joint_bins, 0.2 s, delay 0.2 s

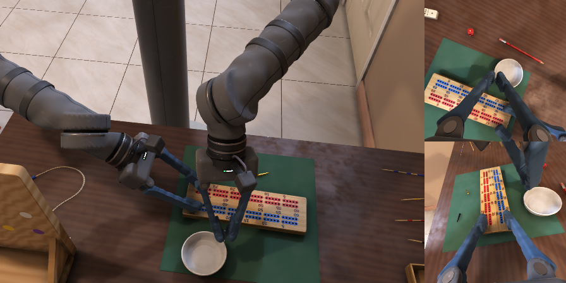R joints 60 34 -86 82 105 -33 150, 613 -17 35, 29 72 -63, 93 -37 0, 39. L joints 76 11 -94 63 -140 69 -145, 723 17 67, 45 -9 -89, -13 -99 3, 3. Camera 1011 -86 715, -60 15 -78, 22 97 2

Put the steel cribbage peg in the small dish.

128 128 128 128 128 128 128 82 127 126 126 126 129 116 125 0
